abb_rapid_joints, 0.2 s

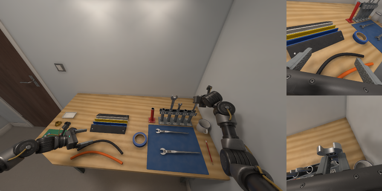R joints 41 13 -4 76 -34 -68 -142, 765 -311 254, 70 -2 -72, -3 -100 0, 18. L joints -17 60 -4 97 -33 15 -135, 444 434 135, 62 -58 -53, -64 -76 9, 110. Torso joints 945. Base. Camera 135 12 788, 76 11 -64, 14 -99 0
T_ROB_R: MoveAbsJ [41.0,13.3,-4.1,75.7,-33.9,-68.1,-141.8], vmax, fine, tool0;
T_ROB_R: g_MoveTo 18.0;
T_ROB_L: MoveAbsJ [-16.5,60.5,-3.5,96.7,-33.0,14.6,-135.4], vmax, fine, tool0;
T_ROB_L: g_MoveTo 110.0;
Set_torso [944.6];
Set_base [0.0,0.0,0.0];

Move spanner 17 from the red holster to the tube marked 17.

T_ROB_R: MoveAbsJ [38.8,15.0,-8.8,72.8,-28.4,-62.1,-142.8], vmax, fine, tool0;
T_ROB_R: g_MoveTo 0.0;
T_ROB_L: MoveAbsJ [-16.6,60.5,-3.5,96.7,-33.0,14.7,-135.4], vmax, fine, tool0;
